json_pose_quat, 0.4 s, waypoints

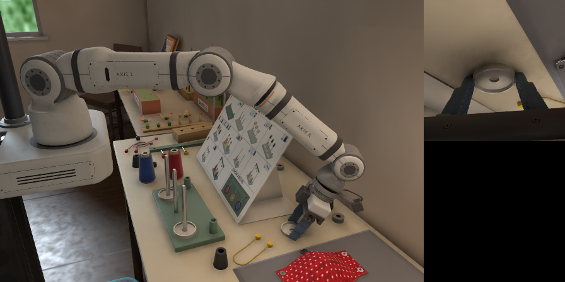R 595 -313 15, -38 22 -90, -50 -86 0, 57. Base. Camera 156 -894 576, 31 86 -41, 94 -34 1
{"arm": {"position": [0.595, -0.313, 0.015], "rotation": [0.056, -0.941, 0.254, 0.217], "gripper": 0.057}, "base": [0.000, 0.000, 0.000]}

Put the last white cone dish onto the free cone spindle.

{"arm": {"position": [0.567, -0.318, 0.084], "rotation": [0.054, -0.943, 0.244, 0.217], "gripper": 0.052}}
